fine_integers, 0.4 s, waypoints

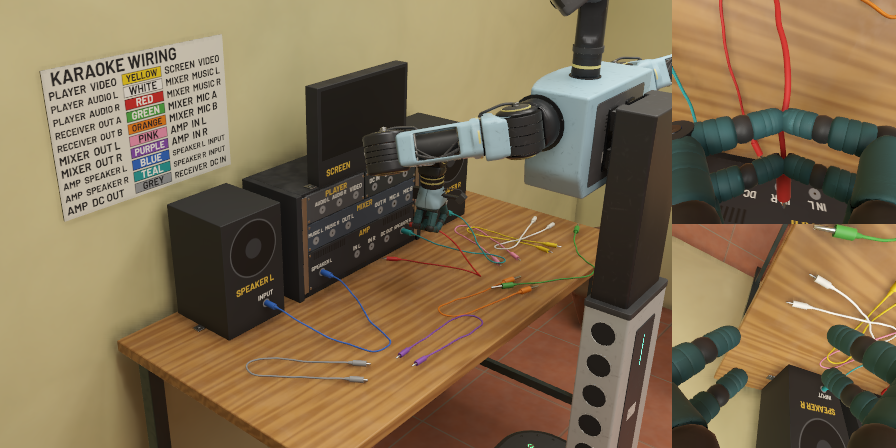R 290 -486 190, 27 15 -95, -50 87 0, 58, tips 19 -37 119, 19 37 119, -19 37 119, -19 -36 120. L 379 85 130, 0 -1 -100, -24 97 -1, 0, tips 19 5 108, 19 -7 108, -19 -7 108, -19 6 107. Base. Camera -690 1648 1015, 61 -68 -41, -75 -66 -1
28981,-48609,18990,-7363,27400,1155,5762,1858,-3688,11914,1857,3693,11920,-1857,3694,11882,-1857,-3649,11950,37886,8473,13031,-3757,31166,-232,0,1857,466,10829,1857,-656,10808,-1857,-656,10753,-1857,628,10746,0,0,0

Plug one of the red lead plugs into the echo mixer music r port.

28992,-48624,18988,-7364,27406,1133,5733,1858,-3672,11913,1857,3672,11914,-1857,3693,11875,-1857,-3627,11947,32644,12151,19664,9669,29962,-10,0,1857,-719,9826,1857,1016,9221,-1857,932,9249,-1857,-867,9348,10,1,-4
